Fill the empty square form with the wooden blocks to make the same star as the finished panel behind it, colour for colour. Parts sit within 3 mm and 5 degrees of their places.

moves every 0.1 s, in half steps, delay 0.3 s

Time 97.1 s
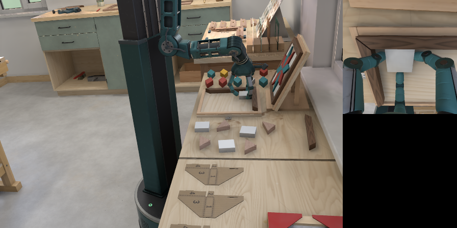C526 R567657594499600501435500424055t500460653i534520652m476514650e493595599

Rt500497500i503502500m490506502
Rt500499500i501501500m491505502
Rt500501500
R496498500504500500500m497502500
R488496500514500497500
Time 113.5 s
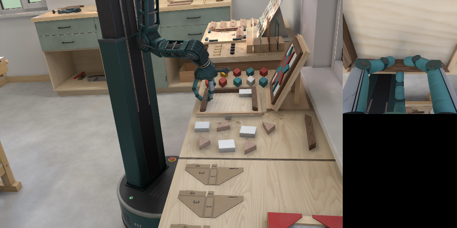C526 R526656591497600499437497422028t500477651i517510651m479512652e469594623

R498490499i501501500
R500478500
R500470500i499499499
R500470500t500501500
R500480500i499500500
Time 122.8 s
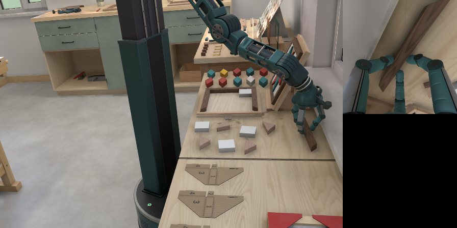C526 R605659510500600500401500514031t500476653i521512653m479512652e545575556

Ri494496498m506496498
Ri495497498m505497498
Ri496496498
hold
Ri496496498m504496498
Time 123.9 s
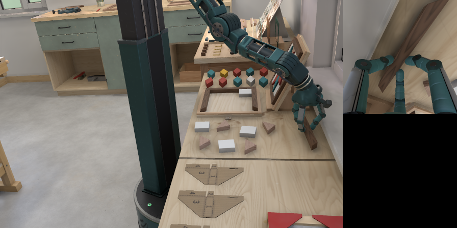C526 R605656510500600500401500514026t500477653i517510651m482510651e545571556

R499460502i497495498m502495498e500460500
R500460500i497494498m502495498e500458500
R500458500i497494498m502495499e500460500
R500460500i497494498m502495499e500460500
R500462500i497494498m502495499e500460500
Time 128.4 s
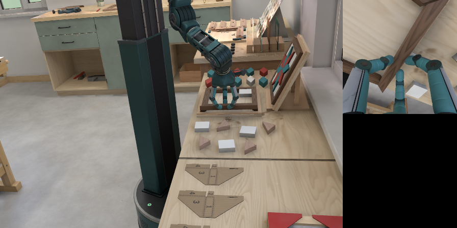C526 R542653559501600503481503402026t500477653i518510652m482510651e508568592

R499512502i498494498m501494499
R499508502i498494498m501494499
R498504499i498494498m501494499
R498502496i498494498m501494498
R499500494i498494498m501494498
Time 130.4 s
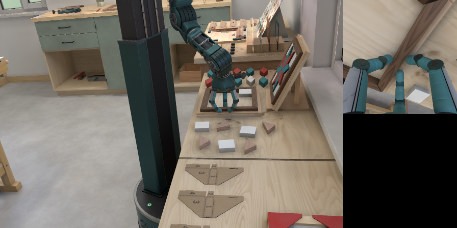C526 R542656559501600503481503402033t500473653i520512651m479512651e509568591

R500482500m498501501
R500478500
R500482500t500501500
hold
hold
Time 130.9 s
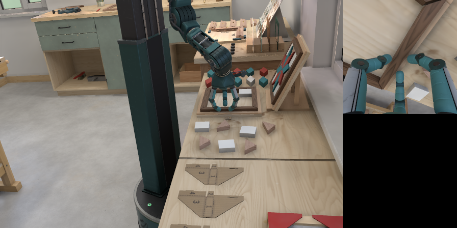C526 R542653559501600503481503402037t500472653i523513652m477513652e508568592

R501500498500502500500t500499500i501501500m499501500
R500494493500508500500t500494500i506503500m494503500
R498488485502518501500t500488500i511506500m490506500
R496488473501532503500t500484500i514508500m486508500
R493488460499546502500i512507500m489507500
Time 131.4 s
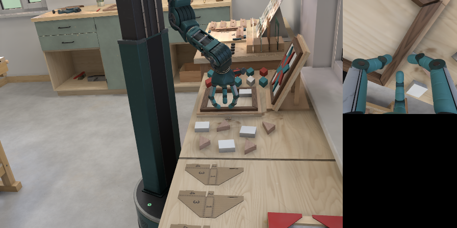C526 R542651559502600503480503402038t500472653i524514652m476514652e507568593

R491490447499560502500t500493500i507504500
R491492440499570502500
R491492437499572502500
R491494437499572502500
R489498436499574502500
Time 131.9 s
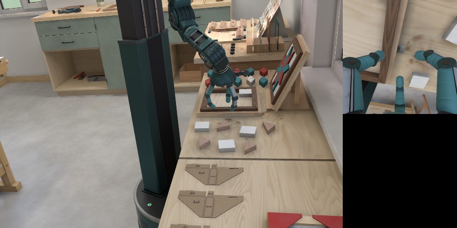C526 R540648549501600503442503419072t500455653i539522652m462522652e508568590

R489500436499574502500
R489500439499574502500
R489500439499572502500
R491502437499572502500
R491504437499574502500
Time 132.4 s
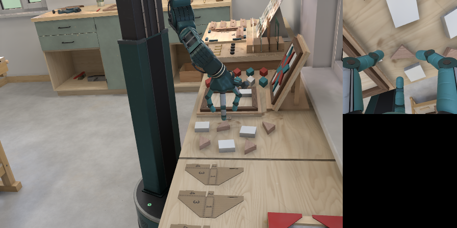C526 R537647531501600502403501476073t500455653i539522652m461522652e508567586

R489504439498574503500
R489506439498572503500
R491508437497572501500
R491510437497572501500
R492510445497564501500
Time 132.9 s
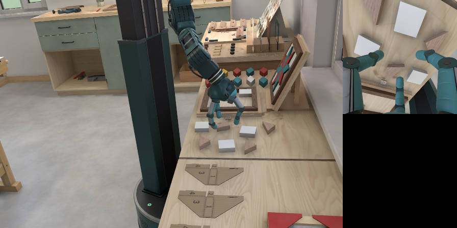C526 R534648514500600502410499544073t500455653i539522652m461522652e508566580

R495512456497552501500
R495514471499536502500
R497514482499524502500
R499508490498512499500
hold
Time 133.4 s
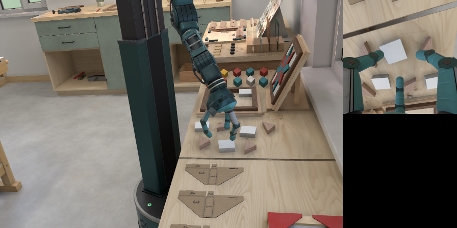C526 R532651499500600501449500586073t500455653i539522652m461522652e511564571

hold
hold
hold
R500516500
R500530500502502501500
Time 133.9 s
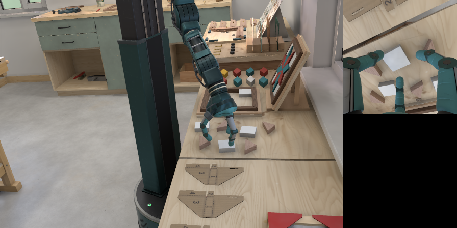C526 R532653497500600500456500590073t500455653i539522652m461522652e511564570

R500534500
R501528498
R500518500
hold
R500500500
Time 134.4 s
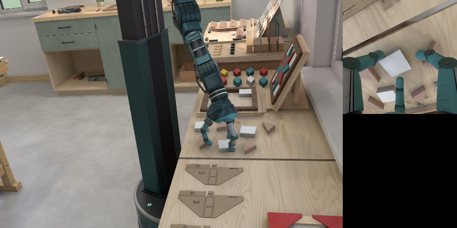C526 R532659497500600501457499590073t500455653i539522652m461522652e513561564

hold
Rt500503500i498499500m502499500
Rt500509500i493496500m507496500
Rt500502500i498499500m502499500
Rt500505499i493496499m507496499
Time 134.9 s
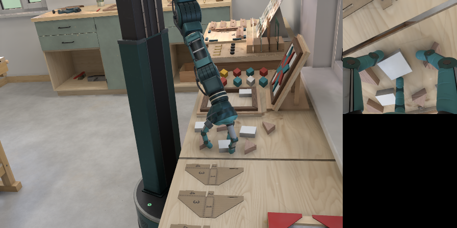C526 R532660497500600501457499590073t500455653i539522652m461522652e513561563

Rt500507498i491495498m509495498
Ri491495498m509495498
R500498500t500508499i493496499m508495499
R500488500
R500476500
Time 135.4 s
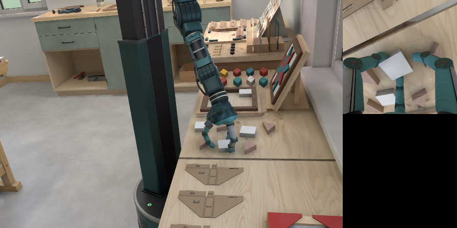C526 R532660497500600501457499590056t500461652i528516651m467519652e513561563

R499466502m509495498
R501464503500498500500
R499472509500492500500
R499480516500484500500
R501482529500468500500
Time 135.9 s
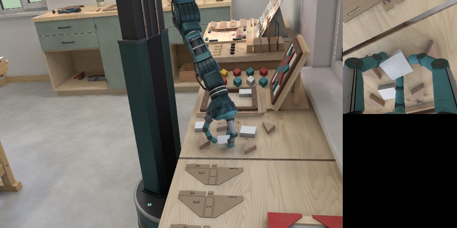C526 R532653497500600500456500590053t500462653i525514651m466519652e512563569

R502482544500454500500
R504486557500440500500
R504492564500430500500
R503494566498428499500
R502496568499428497500
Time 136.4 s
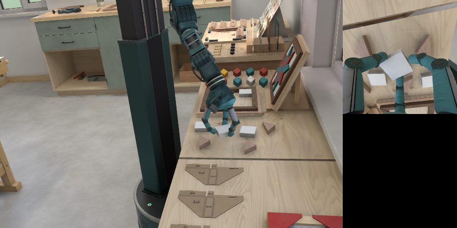C526 R532648507499600500428499569053t500462653i525514651m466519652e509566579

R502496568501426498500
R503496566500426500500
R502496568500428500500
R502498568502428501500
R503498569502426501500
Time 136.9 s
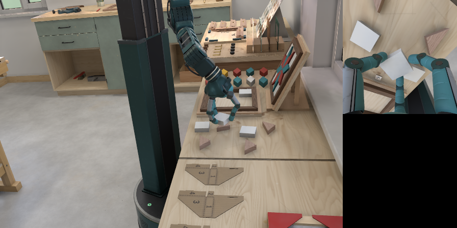C526 R533647525501600499400501507053t500462653i525514651m466519652e507568589

R503498569500426500500
R502500568500428500500
R502500568500428500500
R502500568500428500500
R502502568499428502500
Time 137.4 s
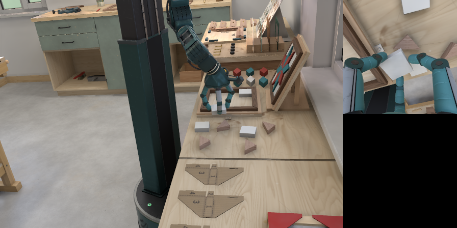C526 R534646544501600499419500442053t500462653i525514651m466519652e506568596

R503504566499428502500
R505504567500428500500
R505506567500428500500
R502508568499430502500
R501508558499438502500
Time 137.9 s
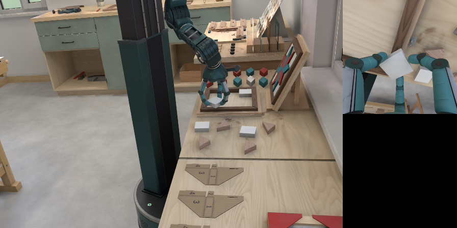C526 R535647563502600498475499403053t500462653i525514651m466519652e502567603

R501510546500450500500
R502512534502464501500m510496498
R502512523502476501500m510496498
R502506508m510496498
Rm510496497
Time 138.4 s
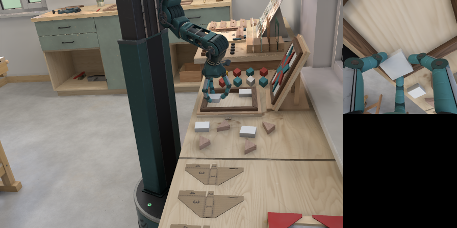C526 R535650578501600498528498404053t500462653i525514651m466519652e496567605

R500500500m510496497
Rm510496498
Rm509496498
R498504499m509496498
R498510499499500497500m510496498
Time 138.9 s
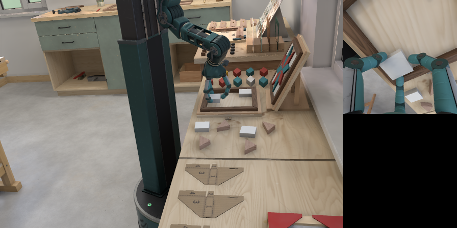C526 R535651579501600499532498405053t500462653i525514651m467519652e496567605

R498518499m510496498
R498522499500500500500m510496498
R497520501m510496497
R497516501m510496497
R496512500m510496497
R496508500m509496498
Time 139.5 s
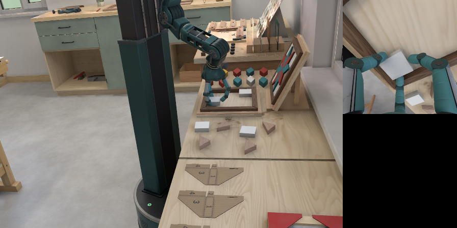C526 R535655578502600498532498405053t500462653i525514651m467519652e497567604

R497502501m509496498
Rm509496498
Rm509496498
Rm509496498
Rm509496498
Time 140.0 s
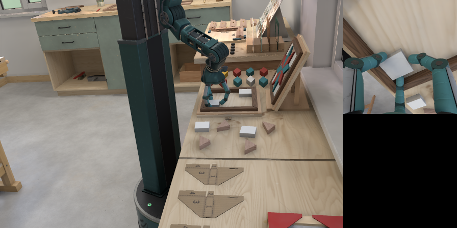C526 R534657579502600498532498405053t500462653i525514651m467519652e498567604

Rm509496498
R497500501m509496498
Rm509496498
Rm509496498
Rm509496498
Rm509496498
Rm509496498
Rt500503499m505498499
Rt500499500m501500500
Ri501501500m499500500
Rt500499500i502501500m498501500
Rt500498500i503502500m498501500
R499500502t500497500i503502500m498501500
Rt500495500i509505501m496503500
Rt500498500i509505501
Ri508505501m498501500
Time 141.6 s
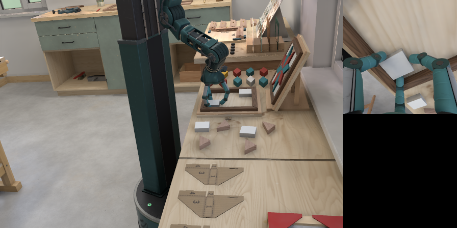C526 R534657579502600499532498405058t500459653i527515651m465520652e497567604

hold
R504498500494500501500
R512494500486500503500i501501501
R519488500476500504500m501500500
R524486499471500505500
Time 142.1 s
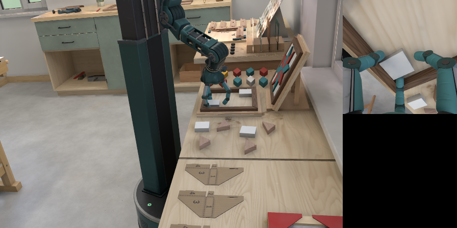C526 R534657579502600498532497405070t500456653i536521652m462522652e497567604

R519488493476500504500
R503494481487500501500
R494498472
R490500475
R492500483
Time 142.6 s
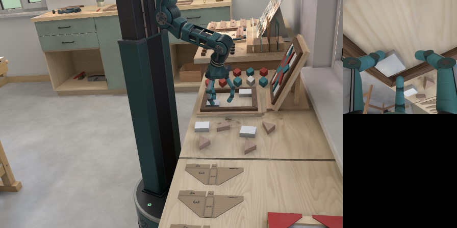C526 R538654577498597477533479408070t500456653i537522653m462522652e493566603

R495500490
R499496494
R499490497
R500484500
R500482500
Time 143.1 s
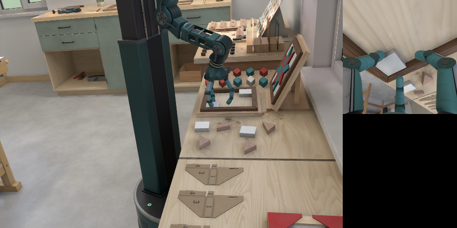C526 R536654572498597477533479408070t500456653i537522653m462522652e494567604

R500484500
hold
hold
hold
hold
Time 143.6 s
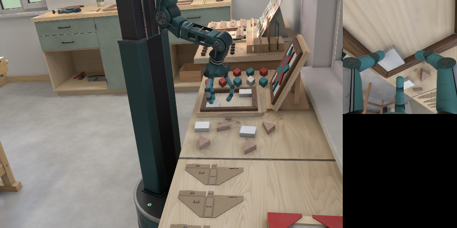C526 R536650572498597477533479408070t500456653i537522653m462522652e493566605

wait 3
R498492492504496500500t500498500i502501500m498501500
R493486481506492502500
R481488459508484503500
R471494438511476502500
R461500420512468500500
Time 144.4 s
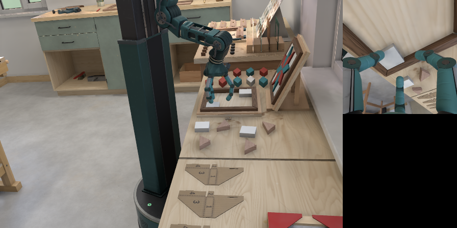C526 R535648570498598479536481409072t500455653i538522653m461522652e494566605

R452506408512462500500
R450510404512460503500
R450508404515460507500
R457508415513464509500
R466508431510472506500
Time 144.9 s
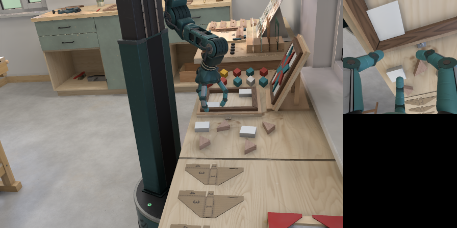C526 R525649549503600491562491422074t500455653i539523653m461523652e506568596

R479514455507482504500
R487518475503490502500
R495512490
R499504497497498501500
hold
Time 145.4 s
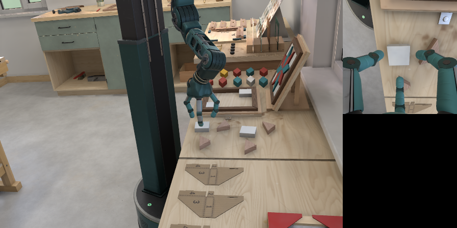C526 R516652533500600501578500437074t500455653i539523653m461523652e511566578

hold
R500514500
R498528499
R499532497
R501530498
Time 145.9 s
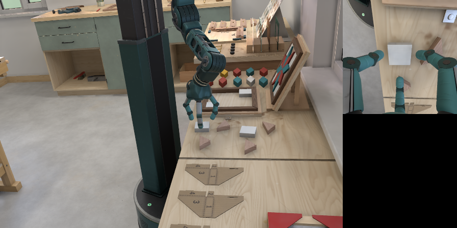C526 R516654533500600500579500438074t500455653i539523653m461523652e512566578

R500518500
hold
hold
hold
hold
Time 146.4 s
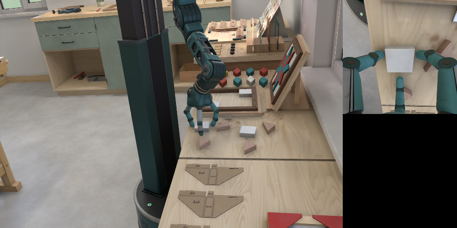C526 R516660533500600500579500438074t500455653i539523653m461523652e513565574

Rt500506500i495497500m505497500
Rt500511500i491495500m509495500
Rt500504499i496497499m504498499
Rt500502500i499499500m501500500
Rm503498501
Rt500505499i496497499m504498500
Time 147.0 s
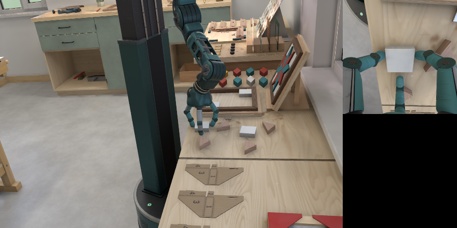C526 R516660533500600500579500438062t500461653i535520653m466520652e513565574

Rt500508498i491495498m508495498
Ri490494497m507496497
R500492500t500508498i490494497m506497498
R500482500i490494498
R500472500
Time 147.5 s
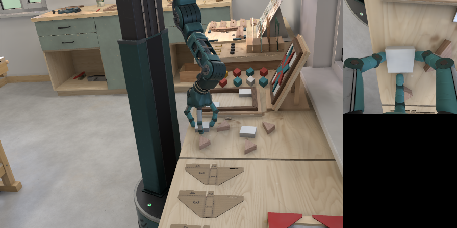C526 R516660533500600500579500438057t500462652i534520652m472516651e513565574

R500464500
R502466504500496500500
R505474515500492500500
R511480531500480500500
R519480552500466500500
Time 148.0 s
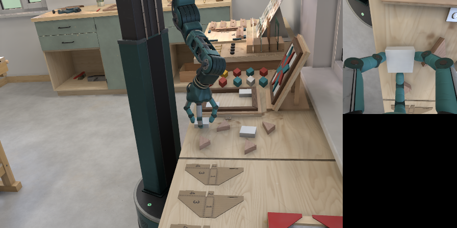C526 R516653533500600500579500438053t500462652i534519652m476514650e511566579

R526482574500452500500
R532486594500438500500
R535492605501432498500
R536494606499432497500
R536496604499432497500
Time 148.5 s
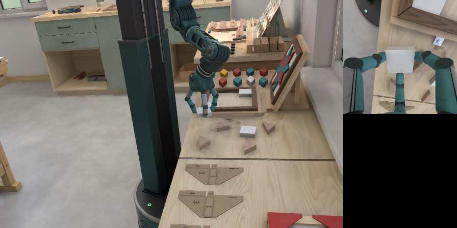C526 R521648547500600500594500466053t500462652i534519653m476514650e505568597

R533498597501436498500
R533500593501438498500
R533504593502438497500
R533506593502440497500
R530510583501446498500
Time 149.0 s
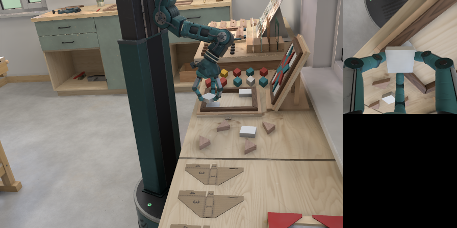C526 R530646574500600499596500528053t500462652i534519653m476514650e488566600

R526512574503454499500
R519516555503466499500
R515516536503478499500
R506510516500490500500
hold
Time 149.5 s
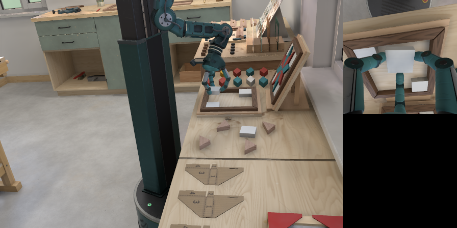C526 R538648596502600499570499571053t500462652i534519653m476514650e492566590

R500500500
R500500500503500499500
hold
hold
R501506498
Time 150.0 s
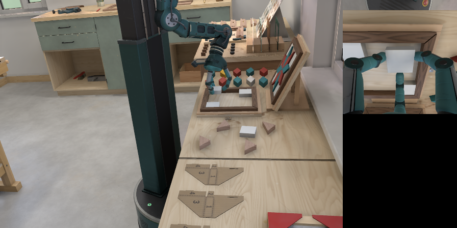C526 R539650600502600500565499576053t500462652i534519653m476514650e493567590

R501512498499502502500
R501518498
R498522499
R496522500
R494516501
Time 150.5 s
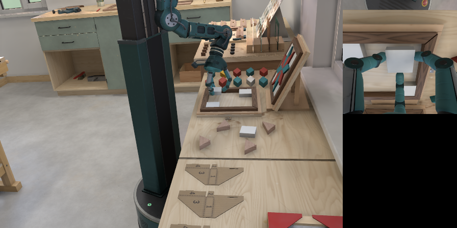C526 R539652599502600500566499575053t500462652i534519653m476514650e494567591

R494510501
R496506502
hold
hold
hold
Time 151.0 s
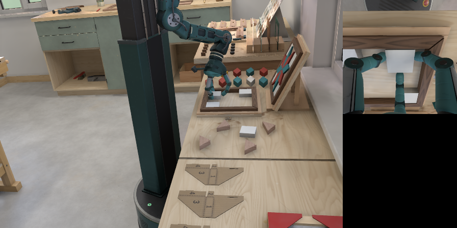C526 R538657599501600500566499575053t500462652i534519653m476514650e495567591

Rt500504499i495497499
Rt500501500i499500500
Rt500499500i501500500m499501500
R498502499t500498500i501501500m498501500
Rt500498500i502501500m497502500
Rt500497500i502501500m497502500
Rt500496500i504502500m491505501
Rt500497500i502501500m491505502
Rm492505502
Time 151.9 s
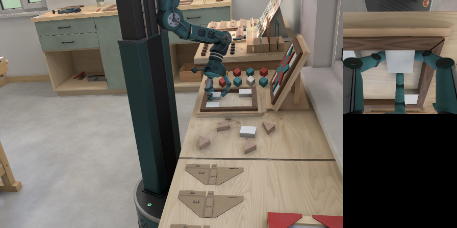C526 R538657599501600500566499575058t500460652i536521653m474515650e495567591

hold
R506496499504500498500
R512492496514500497500
R519490493524500496500m499501500
R524488492530500493500
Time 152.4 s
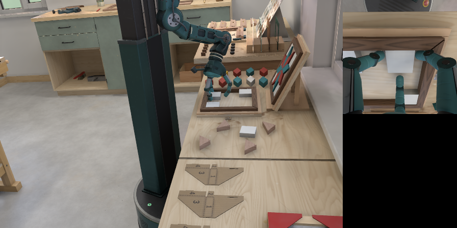C526 R538657599502600500566499575069t500457652i538522653m464521652e495567591

R521488501525500495500
R510494518511500498500
R503498528
R500500526
R500500519
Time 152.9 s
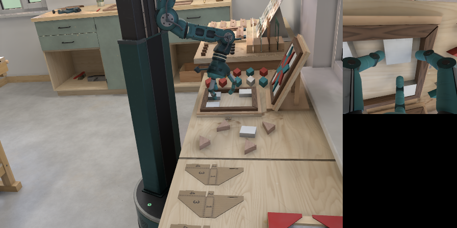C526 R543654600506598521566481573070t500456652i538522653m463522652e492567594

R500500512
R500496507
R499490502
R499486502
R500482500
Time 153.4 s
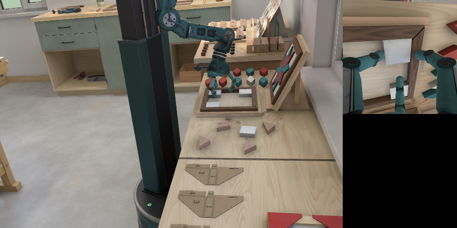C526 R543654605506598521565481573070t500456652i538522653m463522652e493567592

R500484500
hold
hold
hold
R502494489500496500500t500499500i501501500m498501500
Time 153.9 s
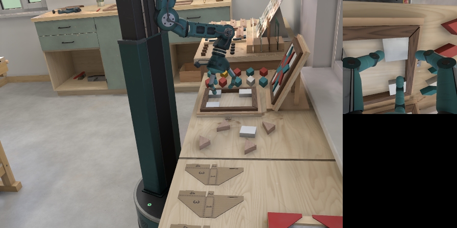C526 R543650605506598521565481573070t500456652i538522653m463522652e491566592

R505486474498492499500
R507486452495486497500
R509488430493478496500t500499500
R513490406491472496500
R516492389491468496500
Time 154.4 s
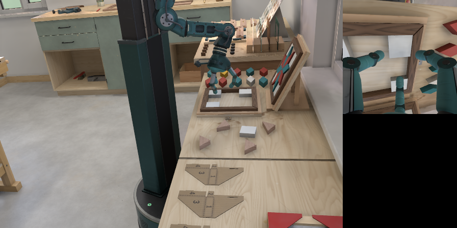C526 R544648600506598520560481577073t500455652i539522653m461522652e490566593

R517496385489466495500
R516500382488464497500
R516502382487464499500
R516502382488466497500
R516506382488464497500
